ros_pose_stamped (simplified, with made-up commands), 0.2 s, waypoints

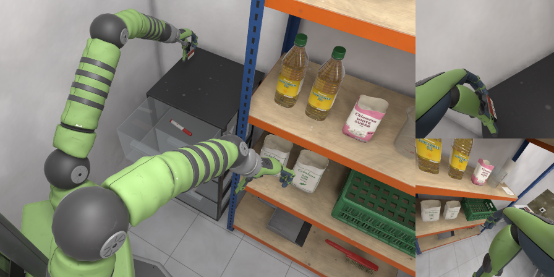R 582 73 1092, 0 0 -100, 100 0 0, 118, tips 15 -28 141, 23 110 144, 6 110 144. L 533 869 963, 15 15 -98, -68 -71 -21, 65, tips 15 0 146, 23 -80 144, 6 -81 144. Camera 317 -376 1956, 15 60 -79, 97 -24 0
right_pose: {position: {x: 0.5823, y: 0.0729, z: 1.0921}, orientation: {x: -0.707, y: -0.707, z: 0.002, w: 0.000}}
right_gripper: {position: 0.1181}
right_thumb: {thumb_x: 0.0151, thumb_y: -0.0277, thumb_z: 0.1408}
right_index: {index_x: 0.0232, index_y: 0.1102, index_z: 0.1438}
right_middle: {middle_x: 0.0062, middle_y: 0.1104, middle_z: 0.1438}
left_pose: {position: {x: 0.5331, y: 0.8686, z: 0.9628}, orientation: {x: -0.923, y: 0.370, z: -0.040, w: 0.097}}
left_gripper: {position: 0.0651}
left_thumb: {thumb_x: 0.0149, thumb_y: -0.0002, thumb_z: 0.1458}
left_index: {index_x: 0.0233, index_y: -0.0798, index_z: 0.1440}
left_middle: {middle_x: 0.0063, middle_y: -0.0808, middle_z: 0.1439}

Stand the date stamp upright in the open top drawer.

right_pose: {position: {x: 0.5824, y: 0.0734, z: 1.0920}, orientation: {x: -0.707, y: -0.707, z: 0.001, w: 0.000}}
left_pose: {position: {x: 0.5171, y: 0.8461, z: 0.9586}, orientation: {x: -0.941, y: 0.325, z: -0.030, w: 0.093}}
left_gripper: {position: 0.0501}
left_thumb: {thumb_x: 0.0169, thumb_y: -0.0132, thumb_z: 0.1478}
left_index: {index_x: 0.0223, index_y: -0.0679, index_z: 0.1420}
left_middle: {middle_x: 0.0063, middle_y: -0.0730, middle_z: 0.1419}
